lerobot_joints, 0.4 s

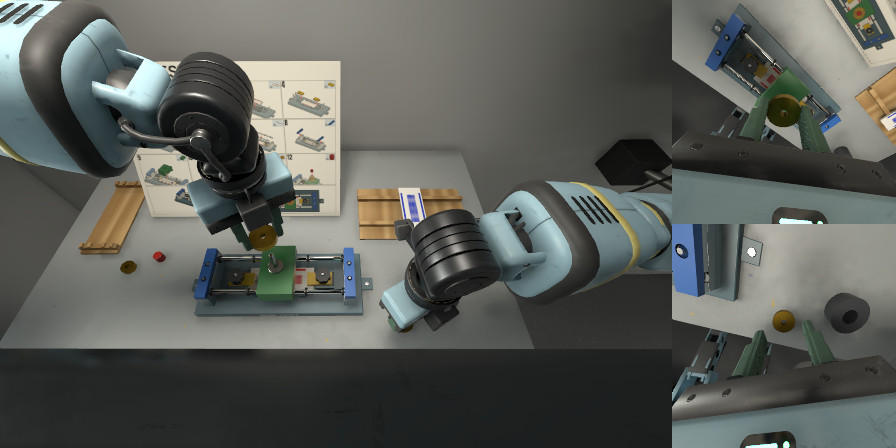R joints 95 37 -92 136 71 -92 70, 305 -119 52, 0 0 -100, 49 -87 0, 47. L joints 128 33 -103 122 -82 80 -64, 392 111 158, 0 0 -100, 50 -86 0, 39. Torso joints 436. Base. Head 0 56. Camera 169 0 515, 56 0 -83, 0 -100 0
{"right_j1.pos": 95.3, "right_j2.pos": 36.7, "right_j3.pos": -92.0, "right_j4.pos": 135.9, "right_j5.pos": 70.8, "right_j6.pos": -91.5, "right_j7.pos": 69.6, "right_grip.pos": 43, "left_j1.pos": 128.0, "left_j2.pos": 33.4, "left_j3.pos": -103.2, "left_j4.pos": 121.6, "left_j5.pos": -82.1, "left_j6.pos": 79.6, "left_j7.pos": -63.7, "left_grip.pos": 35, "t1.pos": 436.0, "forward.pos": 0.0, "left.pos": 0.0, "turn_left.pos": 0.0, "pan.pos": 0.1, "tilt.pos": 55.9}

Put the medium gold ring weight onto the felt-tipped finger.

{"right_j1.pos": 92.5, "right_j2.pos": 36.6, "right_j3.pos": -94.5, "right_j4.pos": 134.1, "right_j5.pos": 65.8, "right_j6.pos": -89.8, "right_j7.pos": 68.0, "right_grip.pos": 43, "left_j1.pos": 127.1, "left_j2.pos": 32.2, "left_j3.pos": -103.6, "left_j4.pos": 124.5, "left_j5.pos": -84.3, "left_j6.pos": 78.6, "left_j7.pos": -59.4, "left_grip.pos": 31, "t1.pos": 436.0, "forward.pos": 0.0, "left.pos": 0.1, "turn_left.pos": 0.0, "pan.pos": 0.0, "tilt.pos": 55.9}
